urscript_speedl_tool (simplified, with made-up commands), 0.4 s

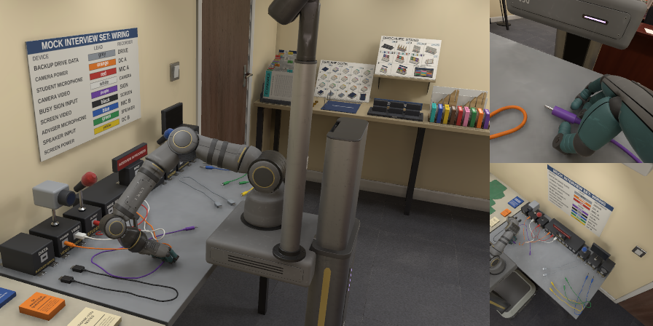R -210 804 1229, 17 84 51, 95 0 -32, 12, tips 14 22 91, 14 57 91, 5 36 62. Base. Camera 806, 1 36 93, 100 -4 0

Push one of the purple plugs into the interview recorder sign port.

speedl(in_tool([0.000, 0.000, 0.000, 0.00, 0.00, 0.00]), a=5)
rq_move(216)
set_thumb([0.000, 0.000, 0.000])
set_index([0.001, -0.004, -0.001])
set_middle([0.000, 0.000, 0.000])
set_base([0.000, 0.000, 0.000])
